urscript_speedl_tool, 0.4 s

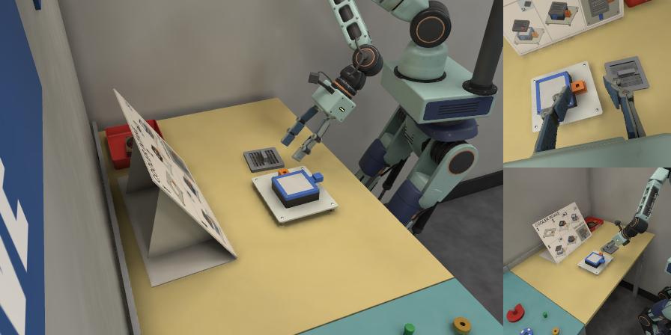R 101 638 1005, -64 74 -21, -31 0 95, 68. Base. Camera 741, -1 57 82, 100 2 0

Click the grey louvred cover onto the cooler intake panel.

speedl(in_tool([0.041, 0.186, 0.068, -0.08, -0.02, 0.07]), a=5)
rq_move(130)
set_base([0.000, 0.000, 0.000])
